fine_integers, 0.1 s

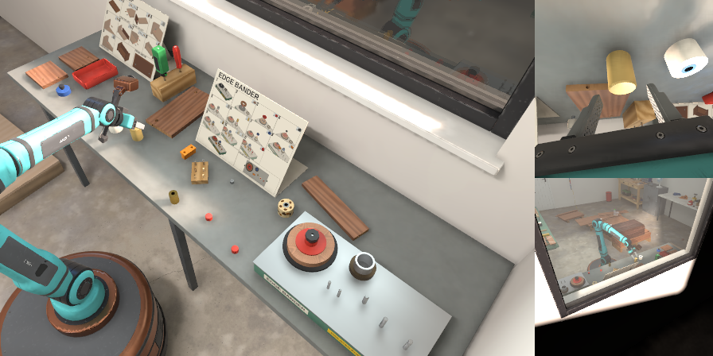R 584 173 79, 58 20 -79, -34 94 -1, 67. Base. Camera -23 -933 1175, 51 38 -77, 62 -79 2
58417,17297,7877,-4304,24531,1389,6708,0,0,0

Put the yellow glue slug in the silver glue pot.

58847,17452,6466,-4262,24480,1444,6708,-2,3,-1
